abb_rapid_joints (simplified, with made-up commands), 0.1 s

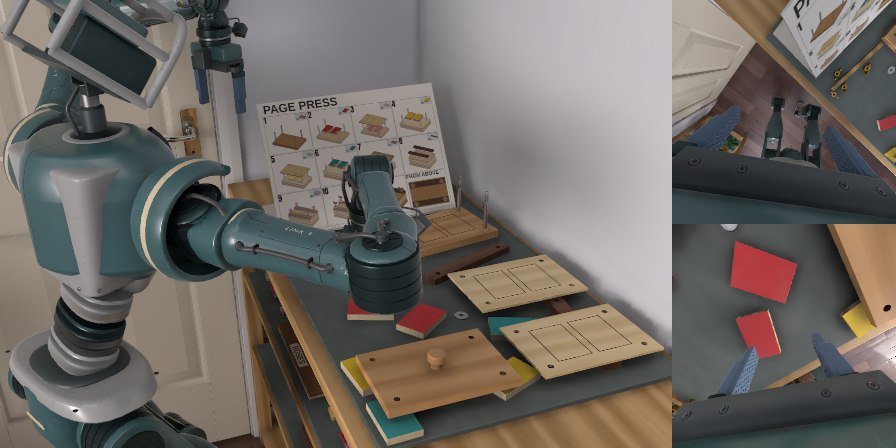R joints 115 86 -112 134 -85 91 -80, 304 -323 83, -1 2 -100, -79 -62 0, 72. L joints 138 37 -105 99 -51 98 -120, 389 150 310, 0 0 -100, 0 -100 0, 110. Torso joints 368. Base. Camera -485 -1026 708, 64 63 -43, 69 -72 -4
T_ROB_R: MoveAbsJ [115.3,85.7,-111.8,134.2,-85.2,90.8,-79.9], v10, fine, tool0;
T_ROB_R: g_MoveTo 72.0;
T_ROB_L: MoveAbsJ [137.7,36.7,-105.4,99.4,-50.9,98.4,-119.6], v10, fine, tool0;
T_ROB_L: g_MoveTo 110.0;
Set_torso [367.6];
Set_base [0.0,0.0,0.0];

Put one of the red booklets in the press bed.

T_ROB_R: MoveAbsJ [113.9,84.3,-112.5,133.9,-87.3,89.1,-79.0], v80, fine, tool0;
Set_base [-0.1,0.0,0.0];
